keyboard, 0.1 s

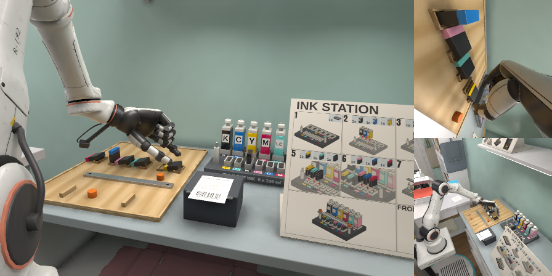R -104 292 792, 77 61 -18, 22 2 98, 36, tips 22 27 177, 22 106 178, 8 62 105, -14 57 93, -30 55 84. Base. Camera 347, 1 28 96, 100 -2 0

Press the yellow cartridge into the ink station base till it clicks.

> f5
